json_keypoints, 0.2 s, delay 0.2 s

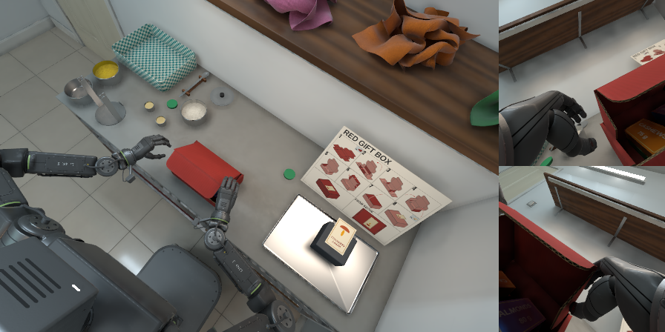R 495 -6 133, 73 30 -61, 59 19 79, 31, tips 11 19 104, 18 65 105, 3 62 105, -11 58 102, -23 60 92. L 474 263 134, 59 -37 -72, -77 3 -64, 35, tips 13 -15 104, 18 -63 105, 3 -64 106, -10 -64 102, -23 -66 92. Base. Camera 257 -178 967, 38 16 -91, 55 -83 8
{"right": {"points": [406.9, -42.0, 206.3, 479.6, -11.1, 112.3, 509.8, -1.6, 152.9], "thumb": [11.1, 19.4, 104.2], "index": [18.0, 64.7, 105.3], "middle": [3.0, 62.3, 105.2], "ring": [-10.6, 58.4, 102.2], "little": [-23.0, 60.2, 91.7]}, "left": {"points": [403.3, 307.4, 220.9, 452.7, 264.3, 116.7, 495.1, 262.4, 152.2], "thumb": [12.6, -15.3, 104.3], "index": [18.0, -62.7, 105.3], "middle": [3.1, -63.7, 105.6], "ring": [-10.1, -64.1, 102.1], "little": [-23.5, -65.8, 91.9]}, "base": [0.0, 0.0, 0.000]}

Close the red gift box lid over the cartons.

{"right": {"points": [408.1, -41.4, 204.5, 479.7, -11.3, 109.1, 511.9, -1.2, 152.0], "thumb": [12.6, 16.5, 104.1], "index": [18.0, 63.3, 105.3], "middle": [3.0, 63.3, 105.1], "ring": [-10.6, 58.3, 102.2], "little": [-23.0, 60.0, 91.7]}, "left": {"points": [419.3, 297.1, 269.9, 458.4, 263.3, 155.9, 514.1, 255.4, 199.6], "thumb": [12.6, -7.3, 104.4], "index": [18.0, -71.7, 105.3], "middle": [3.1, -71.7, 105.6], "ring": [-10.1, -72.1, 102.1], "little": [-23.5, -72.8, 91.8]}, "base": [0.0, 0.1, 0.000]}
